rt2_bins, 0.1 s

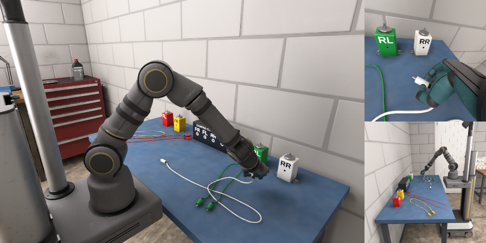R 495 -214 63, 22 44 -87, 77 -63 -13, 3, tips 15 28 90, 15 49 91, 6 38 53. Base. Camera -120 -555 526, 60 72 -34, 76 -65 -2

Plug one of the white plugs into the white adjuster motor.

0 132 124 127 130 131 109 255 128 128 128 128 128 128 128 128 128 128 128 128
